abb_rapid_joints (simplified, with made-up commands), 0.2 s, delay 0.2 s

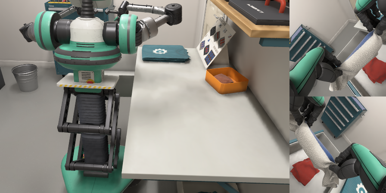R joints 117 50 -99 119 73 -62 54, 499 -71 1004, 2 2 -100, 92 39 3, 1, tips 27 36 124, 21 56 127, 3 47 126, -13 47 121, -27 49 110. L joints 75 46 -53 122 55 -89 47, 496 96 1006, 4 -2 -100, -96 28 -4, 3, tips 13 -37 124, 23 -56 127, 1 -54 126, -13 -48 122, -27 -49 110. Torso joints 221. Base. Camera -1186 -352 1520, 86 4 -51, 6 -100 2
T_ROB_R: MoveAbsJ [117.1,49.5,-99.4,119.3,72.9,-62.3,53.5], v10, fine, tool0;
T_ROB_R: g_MoveTo 0.9;
T_ROB_R: Set_thumb [26.6,35.7,123.7];
T_ROB_R: Set_index [21.2,56.1,127.2];
T_ROB_R: Set_middle [3.1,47.0,125.8];
T_ROB_R: Set_ring [-12.5,46.7,121.4];
T_ROB_R: Set_little [-27.1,48.9,109.6];
T_ROB_L: MoveAbsJ [74.6,46.0,-53.1,122.5,54.9,-88.6,47.2], v10, fine, tool0;
T_ROB_L: g_MoveTo 2.9;
T_ROB_L: Set_thumb [13.4,-36.9,124.3];
T_ROB_L: Set_index [22.8,-56.1,127.3];
T_ROB_L: Set_middle [0.6,-53.5,126.4];
T_ROB_L: Set_ring [-13.2,-48.0,122.3];
T_ROB_L: Set_little [-27.5,-49.1,109.6];
Set_torso [220.9];
Set_base [0.0,0.0,0.0];

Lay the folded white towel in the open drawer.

T_ROB_R: MoveAbsJ [117.2,50.0,-99.3,119.5,73.0,-62.6,53.4], v30, fine, tool0;
T_ROB_R: g_MoveTo 0.0;
T_ROB_R: Set_thumb [22.5,77.4,99.9];
T_ROB_R: Set_index [18.0,23.3,111.3];
T_ROB_R: Set_middle [5.8,34.2,117.5];
T_ROB_R: Set_ring [-12.5,47.2,121.6];
T_ROB_R: Set_little [-27.5,49.3,109.6];
T_ROB_L: MoveAbsJ [74.8,46.1,-53.1,122.7,54.9,-89.1,47.3], v40, fine, tool0;
T_ROB_L: g_MoveTo 0.0;
T_ROB_L: Set_thumb [21.4,-80.8,98.9];
T_ROB_L: Set_index [17.7,-24.0,111.4];
T_ROB_L: Set_middle [5.4,-38.7,118.6];
T_ROB_L: Set_ring [-11.5,-41.8,119.1];
T_ROB_L: Set_little [-27.4,-49.1,109.6];
Set_base [8.1,2.7,2.2];
